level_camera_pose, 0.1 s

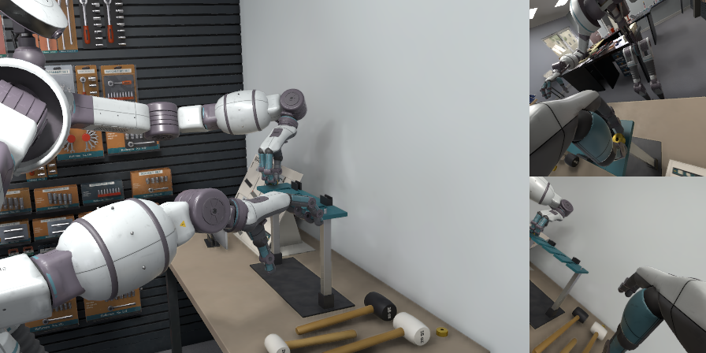R 41 393 1124, 46 82 34, 66 -57 49, 119, tips 21 -14 152, 30 130 154, 6 130 155. L 11 398 1755, 1 100 0, 52 0 86, 18, tips 22 -37 154, 30 -76 155, 6 -75 154. Base. Camera 693, -1 22 98, 100 4 0
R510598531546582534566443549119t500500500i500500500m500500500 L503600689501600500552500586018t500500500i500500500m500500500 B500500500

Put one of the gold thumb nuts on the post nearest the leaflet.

L503600689500600500552500585019i500499500m500499500
